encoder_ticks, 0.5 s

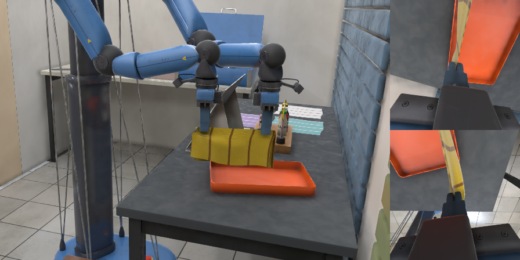R joints -31 26 79 0 -104 -13, 512 44 209, 0 0 -100, 69 -72 0, 2. L joints -4 38 58 0 -96 -132, 646 172 209, 0 0 -100, -69 72 0, 2. Torso joints 835. Base. Camera 1381 -805 568, -70 65 -29, 67 74 4
1694,2339,2945,2048,862,1904,2,2001,2477,2710,2049,955,544,2,835,0,0,2048

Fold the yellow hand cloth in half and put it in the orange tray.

1694,2335,2952,2048,857,1904,1,1999,2474,2718,2048,951,545,1,835,57,40,2062
